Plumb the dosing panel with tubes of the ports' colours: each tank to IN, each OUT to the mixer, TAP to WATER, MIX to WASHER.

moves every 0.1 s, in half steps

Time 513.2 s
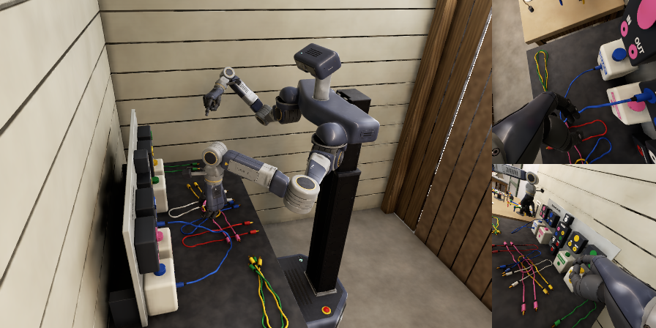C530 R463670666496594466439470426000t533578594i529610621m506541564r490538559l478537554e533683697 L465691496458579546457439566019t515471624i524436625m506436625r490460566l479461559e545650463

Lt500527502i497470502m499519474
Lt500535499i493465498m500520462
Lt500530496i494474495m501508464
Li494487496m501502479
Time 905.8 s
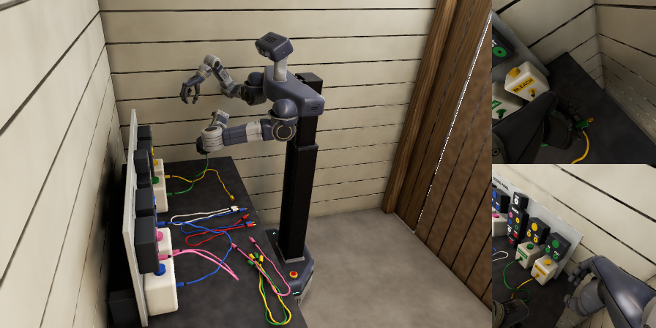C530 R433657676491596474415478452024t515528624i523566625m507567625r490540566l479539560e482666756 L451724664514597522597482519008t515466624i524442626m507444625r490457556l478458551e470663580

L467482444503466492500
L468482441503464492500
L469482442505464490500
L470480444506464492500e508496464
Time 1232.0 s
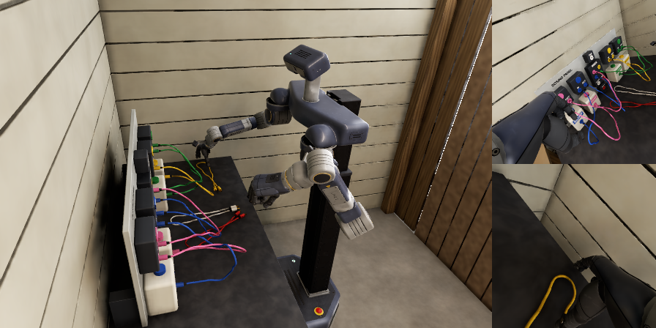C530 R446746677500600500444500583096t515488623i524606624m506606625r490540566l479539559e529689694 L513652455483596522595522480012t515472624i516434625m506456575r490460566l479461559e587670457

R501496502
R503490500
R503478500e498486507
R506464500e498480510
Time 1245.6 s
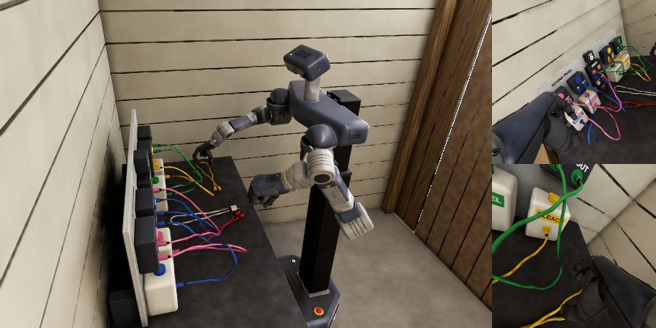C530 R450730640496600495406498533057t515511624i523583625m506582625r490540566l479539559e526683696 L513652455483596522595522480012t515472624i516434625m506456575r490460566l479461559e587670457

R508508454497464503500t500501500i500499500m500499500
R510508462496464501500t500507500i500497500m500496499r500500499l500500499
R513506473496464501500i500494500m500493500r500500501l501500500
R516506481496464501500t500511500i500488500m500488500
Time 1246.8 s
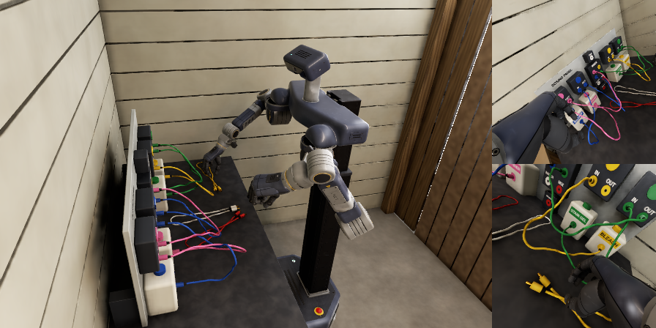C530 R464737628502599487410496456021t515529624i523565625m506566624r490540566l479539559e534662704 L513652455483596522595522480012t515472624i516434625m506456575r490460566l479461559e587670457

R524510485497488500500t501506499i500498500m500497500r500500499l500500499
R515506490t501513496i499494498m500494498r500500497l501500497
R508504493t500498500i500501500m500501500r500500501l501500500
Ri500503501m500503501l500500501
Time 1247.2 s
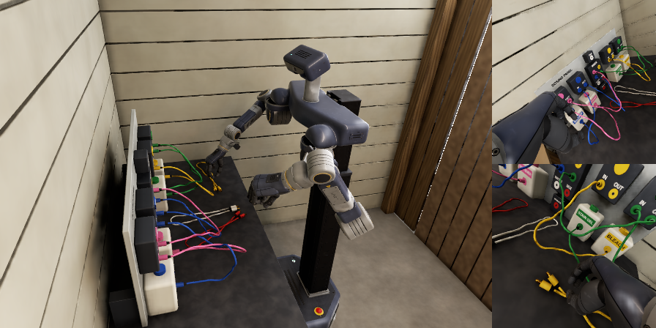C530 R466738626503599486412496453015t516534622i523564624m506564624r490540565l479539558e535663704 L513652455483596522595522480012t515472624i516434625m506456575r490460566l479461559e587670457

Rt499490503r500500502
hold
hold
Re507512499
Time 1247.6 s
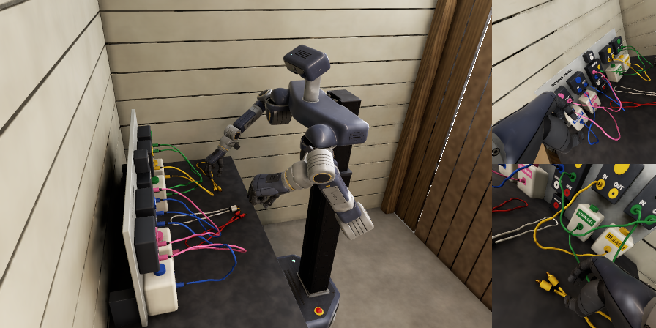C530 R466738626503599486412496453025t515527625i523567625m506566625r490540566l478539559e535663704 L513652455483596522595522480012t515472624i516434625m506456575r490460566l479461559e587670457

Re519530497
Re526540496
R506502495
R513506484
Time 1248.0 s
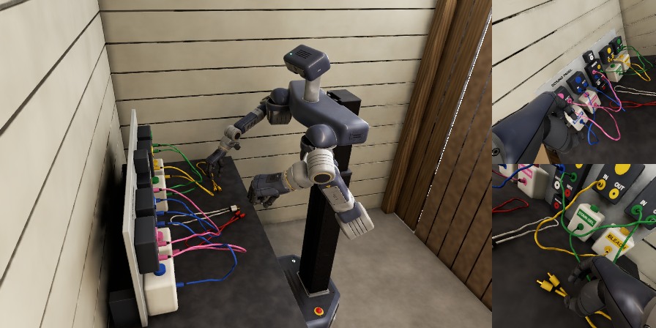C530 R467739625503599486412496453025t515527625i523567625m506566625r490540566l478539559e538670703 L513652455483596522595522480012t515472624i516434625m506456575r490460566l479461559e587670457

R521510472
R526514462
R529518457
R529518457
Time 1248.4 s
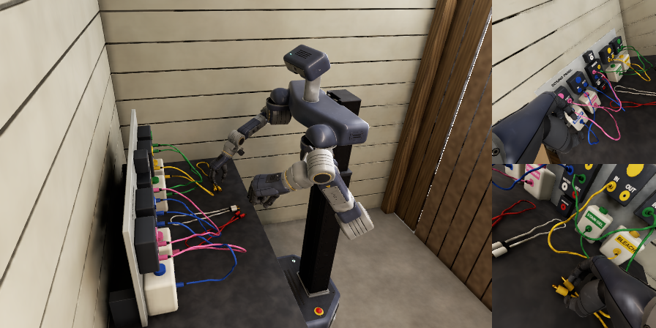C530 R472742617503599486412496453025t515527625i523567625m506566625r490540566l478539559e540680700 L513652455483596522595522480012t515472624i516434625m506456575r490460566l479461559e587670457

R526516459
R523516465e512554474
R516516476e513542478
R509518489
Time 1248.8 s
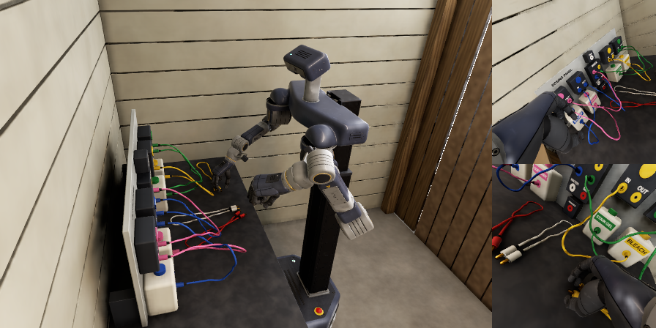C530 R476745610503599486412496453025t515527625i523567625m506566625r490540566l478539559e543691695 L513652455483596522595522480012t515472624i516434625m506456575r490460566l479461559e586670457

R504518499
R501516502
R504512505
R508506506
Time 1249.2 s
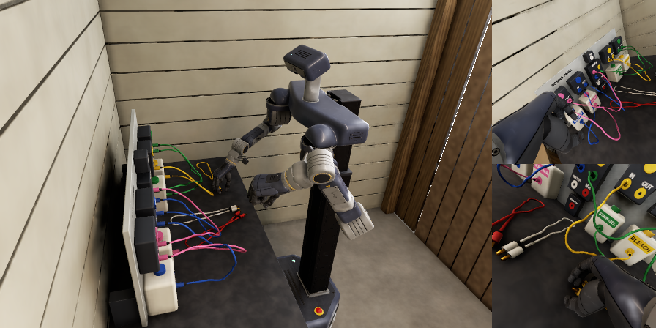C530 R477749610503599486412496453025t515527625i523567625m506566625r490540566l478539559e544692694 L513652455483596522595522480012t515472624i516434625m506456575r490460566l479461559e587670457

R515502508
R520500512
R522500513
R523498512
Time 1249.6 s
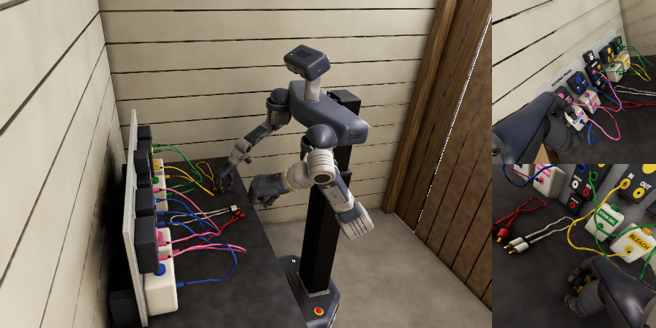C530 R481749612503599486412496453025t515527625i523567625m506566625r490540566l478539559e548690695 L513652455483596522595522480012t515472624i516434625m506456575r490460566l479461559e587670457

R519498510
R513498510e507482508
R507490505e495482510
R498480501
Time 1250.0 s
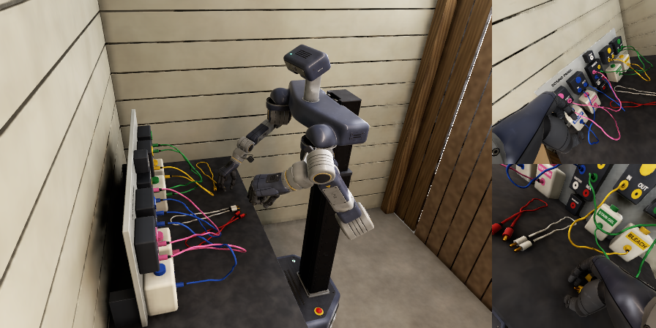C530 R483748613503599486412496453025t515527625i523567625m506566625r490540566l478539559e550687696 L513652455483596522595522480012t515472624i516434625m506456575r490460566l479461559e586670457

R486476512500496500500
R475476524500490500500
R469478532499486498500
R463480537499484498500
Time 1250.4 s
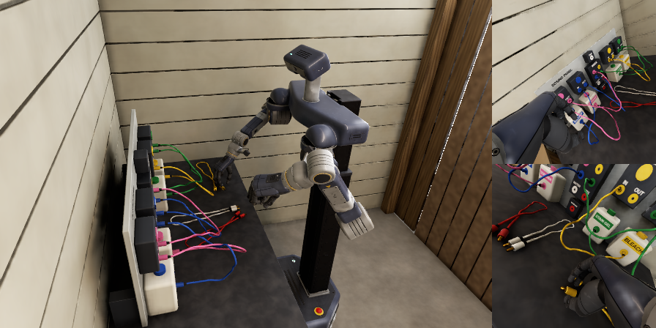C530 R477743618505599486416496446025t515527625i523567625m506566625r490540566l478539559e541675701 L513652455483596522595522480012t515472624i516434625m506456575r490460566l479461559e586670457

R461480541499484498500
R463480540497484500500
R469482534497488500500e441390493
R475486526498492501500e475448492
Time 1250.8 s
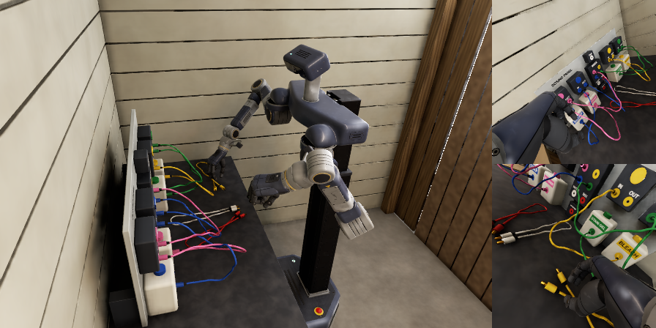C530 R469739626507599486422496437025t515527625i523567625m506566625r490540566l478539559e526649703 L513652455483596522595522480012t515472624i516434625m506456575r490460566l479461559e587670457

R489492515e499490498
Re503502500
hold
hold
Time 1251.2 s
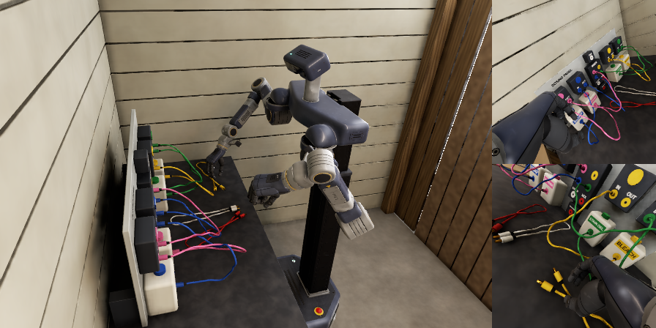C530 R468738627506599485423496436025t515527625i523567625m506566625r490540566l478539559e526647703 L513652455483596522595522480012t515472624i516434625m506456575r490460566l479461559e587670457

R506504495t500501500i500499500m500499500e500510500
R512512490t500502500e500520500
R521520482t501508498i500497499m500497499r500500499e501530502
R527526477499502498500t500501500i500499500m500499500r501500500e510548502 Le500498500
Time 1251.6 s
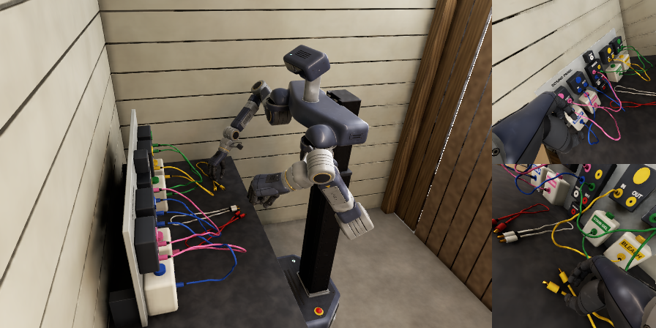C530 R471742624507599485423496437018t515531624i523565625m506564625r490540566l478539559e527651703 L513652455483596522595522480012t515472624i516434625m506456575r490460566l479461559e586670457

R526528478r500500501
R520528480r500500501
R512524487
R506520495
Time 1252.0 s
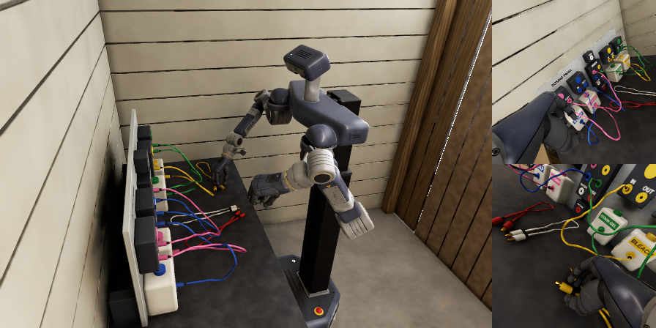C530 R475747620507599485422496437021t515529625i523565625m506565625r490540566l478539559e530663703 L513652455483596522595522480012t515472624i516434625m506456575r490460566l479461559e587670457

R503516500
R503510500
R503508503
hold
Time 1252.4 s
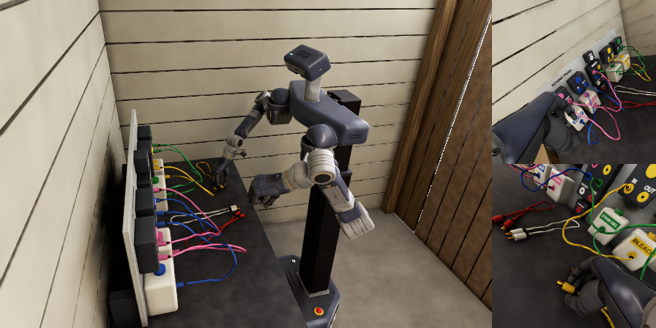C530 R475749620506599484422495437020t515529625i523565625m506563625r490540566l478539559e531666703 L513652455483596522595522480012t515472624i516434625m506456575r490460566l479461559e587670457

hold
Rt500506500i500495500m500497501
hold
Rt500506500i500494500m500497501
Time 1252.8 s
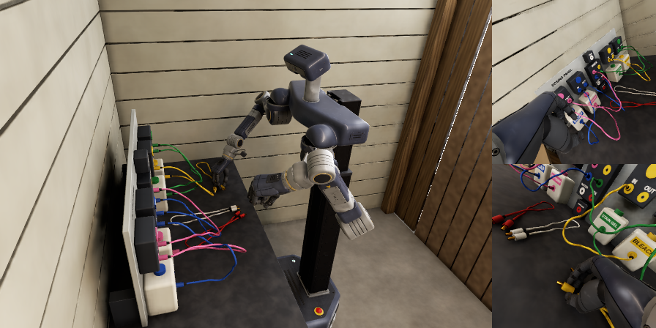C530 R475749620506599484422495437013t515533625i523561626m507560625r490540566l478539559e531666703 L513652455483596522595522480012t515472624i516434625m506456575r490460566l479461559e587670457

Ri500494500m500501501
Rt500505498i500498499m500499499r500500499
Rt501513496i499495498m499495498r500500497l501500498
Rt502521492i498492496m499491496
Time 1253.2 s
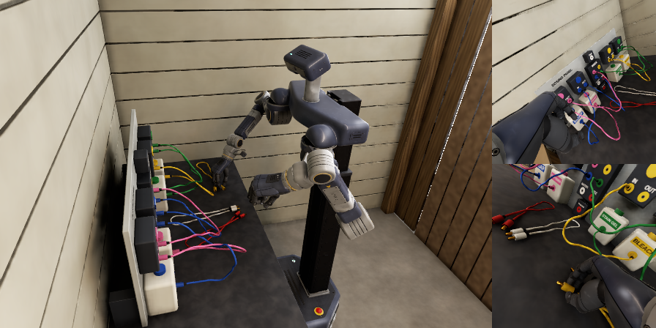C530 R475749620506599484422495437011t515534624i524560625m506560625r490540565l479539558e531666703 L513652455483596522595522480012t515472624i516434625m506456575r490460566l479461559e587670457

Rt502522491i498490496m499491496r500500497l501500497
R501502504t502521492i498489496m499491496r500500497
R501496504r500500497l501500497
R501486502m500490496r500500497
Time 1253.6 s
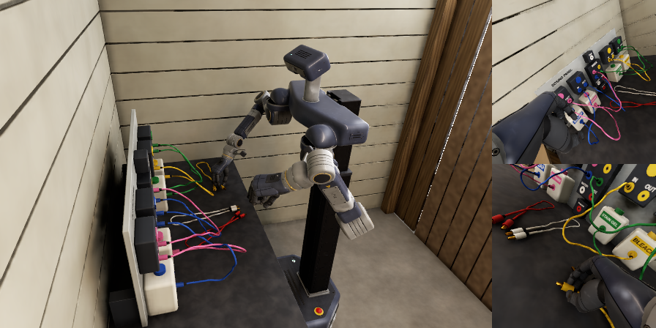C530 R475748620507599485422496437008t515537624i523560625m505559625r490540561l479539555e531665703 L513652455483596522595522480012t515472624i516434625m506456575r490460566l479461559e587670457

R501474502t502515495i499491497m500492497r500500497l500500498
R501462502t501512496i499492497m500493497l500500498
R501452502r500501497l500501498
R503452500
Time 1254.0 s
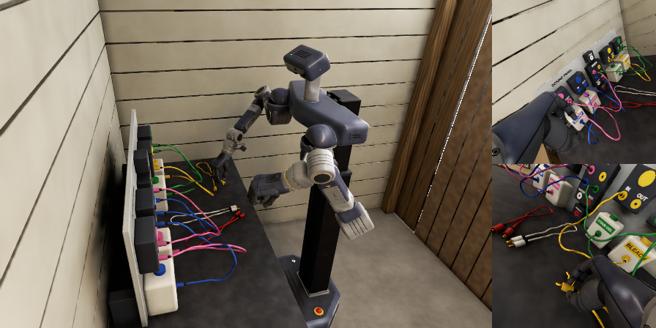C530 R475741620507599485422496437008t515536624i523559625m506559625r490540559l479539553e531659704 L513652455483596522595522480012t515472624i516434625m506456575r490460566l479461559e587670457

R502464499i499493498l500501499
R502478499
R501490502r499501499l500501499
hold
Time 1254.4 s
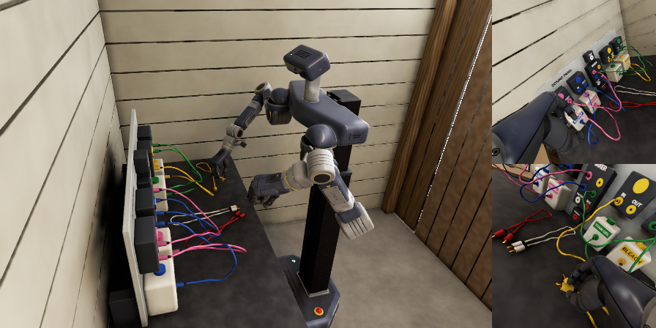C530 R475736620507599485422496437008t515536624i524559625m506559625r490541557l479541552e531654704 L513652455483596522595522480012t515472624i516434625m506456575r490460566l479461559e587670457

hold
Rr500502499l500501499
R503498500
R501488502500504500500
R501474502500508500500
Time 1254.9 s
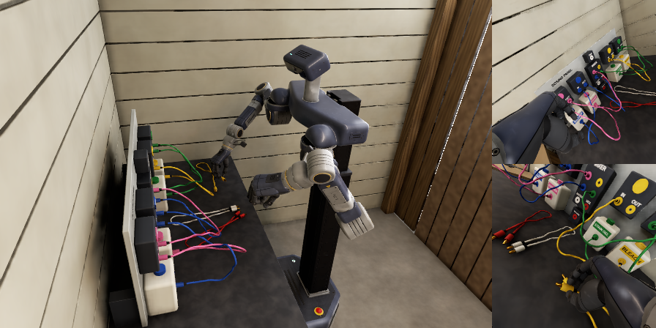C530 R475735620507599485422496438008t515536624i524559625m506559625r490543556l478542551e532654704 L513652455483596522595522480012t515472624i516434625m506456575r490460566l479461559e587670457

R501456502501514502500
R503438500501518502500
R503428500500522500500
R501426502500524500500e516470500
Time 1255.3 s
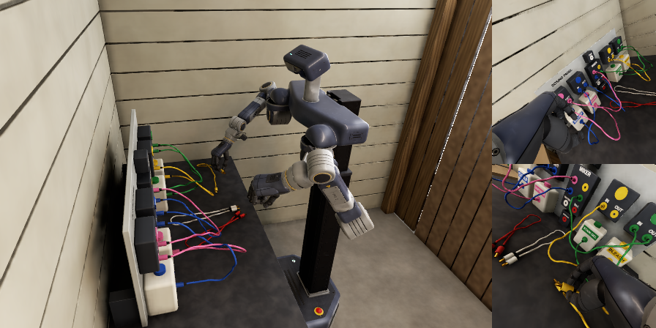C530 R475724620505599485415496447008t515536624i524559625m506559625r490543556l478542551e538652705 L513652455483596522595522480012t515472624i516434625m506456575r490460566l479461559e587670457

R497430503500524500500t501511496
R494436502500526500500t501507498i499497499l500500501
R490446503500532500500t500494503i501501502m501502503r500497510l501497509
R484456506500536500500t500495503i501500501m501500503
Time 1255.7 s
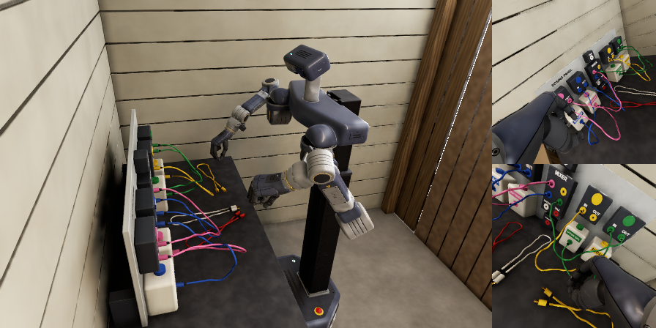C530 R473708621501599484405496468000t515545622i523555624m506554623r490542558l478541553e538647704 L513652455483596522595522480012t515472624i516434625m506456575r490460566l479461559e587670457

R480462507498538501500t500497502i501498501
R480462507498538501500t500501501i500495500m500496500e462482493
R483466504500532500500t500501500i500499500m500499500e459474493
R491482502500518500500t501509497i499496498m499495498r500500499l500500499e475486495
